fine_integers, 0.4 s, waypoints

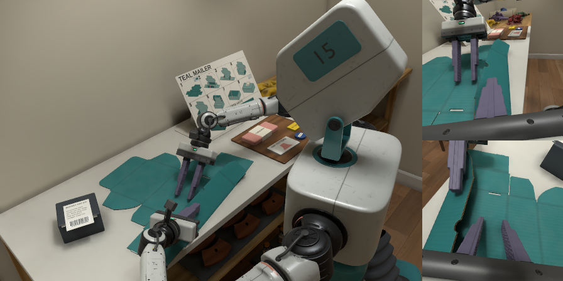R 527 -4 820, 0 66 -76, 100 1 1, 39. L 440 61 845, 13 -93 -35, -99 -14 0, 0. Base. Camera -58 747 1606, 45 -72 -52, -86 -50 -5
52743,-381,81971,-17992,-18167,-6816,3894,43991,6124,84548,15858,-13780,11027,0,0,0,0

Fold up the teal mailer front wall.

52518,-350,80976,-18052,-18281,-6535,3955,43308,6305,85548,16063,-13752,11051,44,0,-2,-1
